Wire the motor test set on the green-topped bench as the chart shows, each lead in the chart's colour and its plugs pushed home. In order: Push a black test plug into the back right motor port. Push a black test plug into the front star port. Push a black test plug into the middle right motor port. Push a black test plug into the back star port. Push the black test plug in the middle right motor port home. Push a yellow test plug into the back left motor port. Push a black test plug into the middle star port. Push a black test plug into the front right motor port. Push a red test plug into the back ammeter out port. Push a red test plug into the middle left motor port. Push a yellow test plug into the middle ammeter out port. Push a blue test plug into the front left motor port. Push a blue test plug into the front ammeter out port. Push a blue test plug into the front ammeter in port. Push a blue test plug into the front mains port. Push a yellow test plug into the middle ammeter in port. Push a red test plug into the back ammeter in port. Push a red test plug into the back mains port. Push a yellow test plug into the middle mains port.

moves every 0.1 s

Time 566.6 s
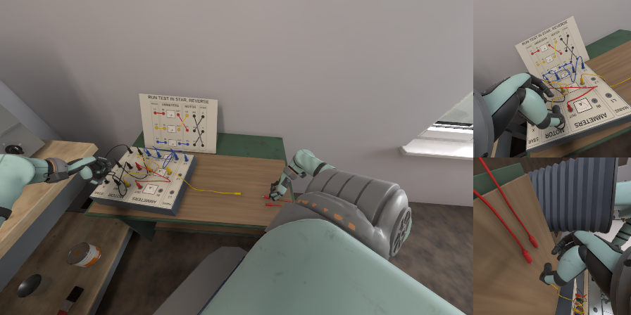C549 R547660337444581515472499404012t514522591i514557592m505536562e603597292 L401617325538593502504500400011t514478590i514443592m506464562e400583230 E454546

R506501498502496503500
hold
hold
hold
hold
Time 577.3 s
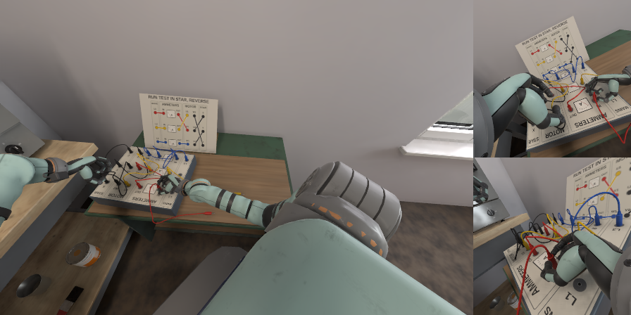C549 R427650333413539470467500594008t515525591i515554592m505537561e541627295 L401617325538593502504500400011t514478590i514443592m506464562e401583230 E454546

R501490499t500499500i499500500
R500491500i500499500
R500494500
hold
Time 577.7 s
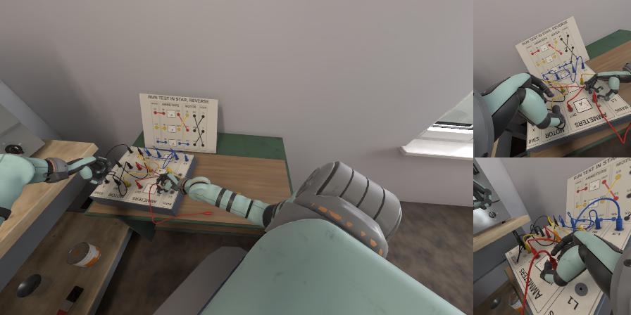C549 R428647333413539470467500594008t515525591i515554592m505537563e541627295 L401617325538593502504500400011t514478590i514443592m506464562e401583230 E454546

R501498499
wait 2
R500499500t500502500i500497500
R499500500t500504500i501495500
Rt500504500i501495500
Ri501496500
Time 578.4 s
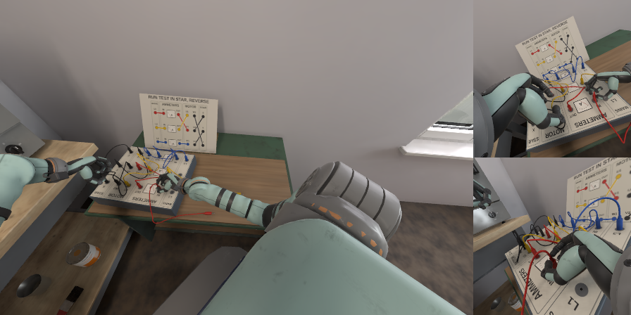C549 R427648333413539469467499594003t515528591i515550592m505537563e541627296 L401617325538593502504500400011t514478590i514443592m506464562e401583230 E454546

R501499499t500502500i500498500
R501500499t500502500
R501501500t500500499i500497499
R500502500t500505497i501493497m500500498
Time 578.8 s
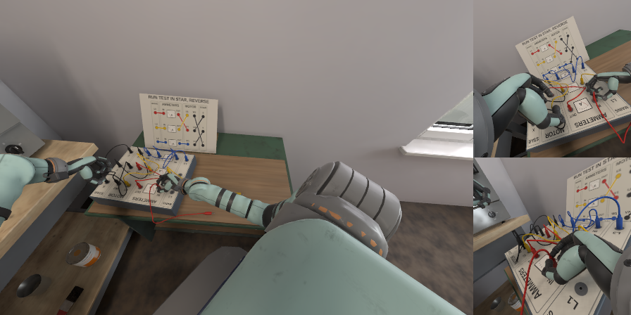C549 R427648334413539470467499594000t515530591i515548592m505537563e541627296 L401617325538593502504500400011t514478590i514443592m506464562e401583230 E454546

R500503499t501508495i502490494m500500497
R500503499t500506497i501492496
R500505499m500500497
R499506498
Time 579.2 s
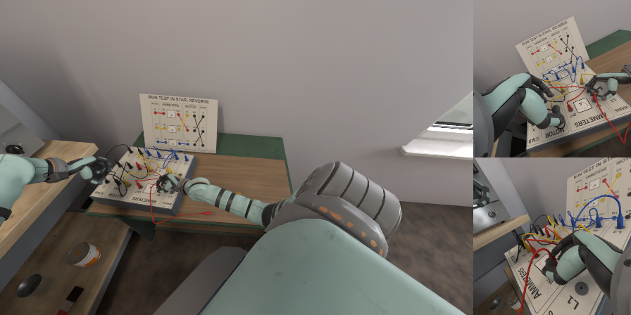C549 R427649334413538470467499594000t516531589i516545591m505537559e540627296 L401617325538593502504500400011t514478590i514443592m506464562e401583230 E454546

R499507498i501494497m500500497
R500507499t499504499i501495498
R500505499m500500497
R500504499i501496498
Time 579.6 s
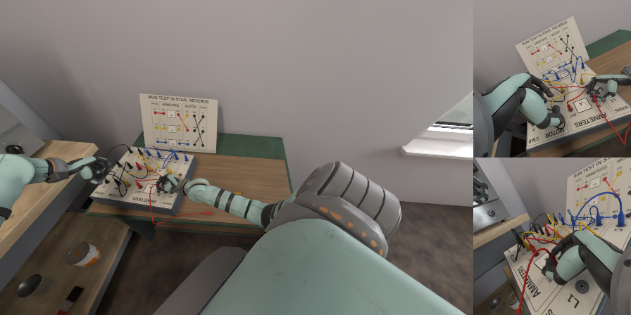C549 R426650334413539470467499594000t516530589i516545591m505537556e539627296 L401617325538593502504500400011t514478590i514443592m506464562e401583230 E454546

Rt499503499m500500498
Rm500500498
R500504499m500501498
hold
R500499500500500500500
hold
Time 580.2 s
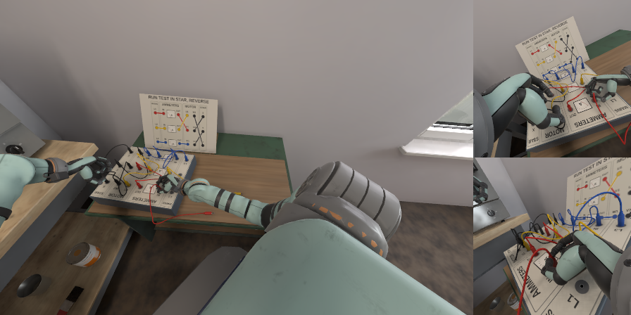C549 R426650334413539470467499594000t516530589i516545591m505538553e539627296 L401617325538593502504500400011t514478590i514443592m506464562e400583230 E454546

hold
hold
R501498499
hold
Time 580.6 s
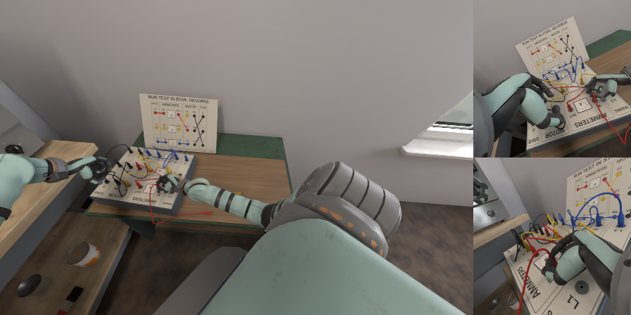C549 R426650334413539470467499594000t516530589i516545591m505538553e540627296 L401617325538593502504500400011t514478590i514443592m506464562e401583230 E454546

hold
R500499499t500504499
R501498499
hold
hold
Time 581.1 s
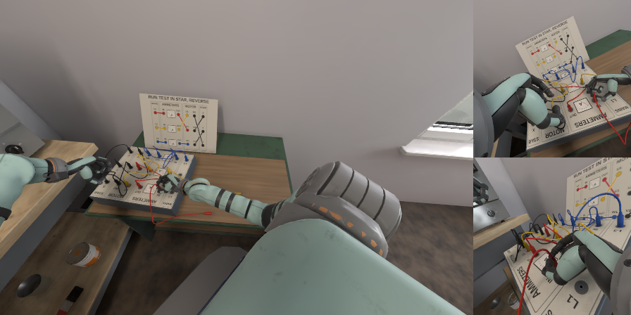C549 R427650334413539470467499594000t515530589i516545591m505538553e540627296 L401617325538593502504500400011t514478590i514443592m506464562e401583230 E454546

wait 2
R500500499
R499504498t499499500i499502499m500499503
R499505498t499494501i499508500m500499507
Rt498492503i498511501m500500507
